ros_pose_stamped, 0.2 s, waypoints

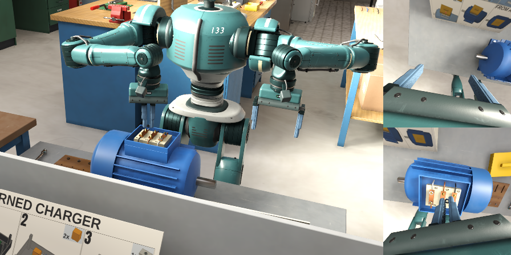R 420 -56 287, 0 0 -100, 37 -93 0, 9. L 378 316 325, 0 -1 -100, 0 -100 1, 110. Base. Camera 1507 409 850, -86 -26 -44, -31 95 5
right_pose: {position: {x: 0.4202, y: -0.0560, z: 0.2865}, orientation: {x: 0.982, y: 0.191, z: 0.000, w: 0.002}}
right_gripper: {position: 0.0091}
left_pose: {position: {x: 0.3780, y: 0.3161, z: 0.3248}, orientation: {x: 1.000, y: 0.000, z: 0.000, w: 0.004}}
left_gripper: {position: 0.1100}
base: {forward: 0.0000, left: 0.0000, turn_left: 0.000}

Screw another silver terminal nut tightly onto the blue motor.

right_pose: {position: {x: 0.4232, y: -0.0445, z: 0.2734}, orientation: {x: 0.967, y: 0.254, z: 0.001, w: 0.002}}
right_gripper: {position: 0.0000}
left_pose: {position: {x: 0.3782, y: 0.3158, z: 0.3246}, orientation: {x: 1.000, y: 0.000, z: 0.000, w: 0.004}}
base: {forward: -0.0001, left: -0.0001, turn_left: 0.000}
